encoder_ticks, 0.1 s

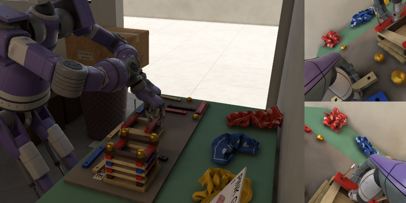R joints 98 17 -97 99 35 -78 89, 515 41 71, 0 0 -100, 100 3 0, 15, tips 15 32 124, 23 62 125, 6 62 125, -10 43 56. L joints 43 61 -47 126 21 -67 61, 427 224 28, 0 1 -100, -100 0 0, 17, tips 15 -30 125, 24 -62 126, 7 -62 126, -10 -40 66. Torso joints 445. Base. Camera 922 -1007 634, -34 85 -39, 93 37 1
3164,2241,945,3170,2448,1157,3064,15,15,32,124,23,62,125,6,62,125,-10,43,56,2537,2740,1509,3481,2286,1286,2740,17,15,-30,125,24,-62,126,7,-62,126,-10,-40,66,445,0,0,2048

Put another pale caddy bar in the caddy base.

3156,2240,942,3164,2439,1163,3065,0,15,50,118,22,52,122,5,52,122,-10,43,56,2537,2740,1508,3481,2285,1286,2740,0,17,-49,118,23,-54,123,6,-55,122,-10,-40,63,445,0,0,2048
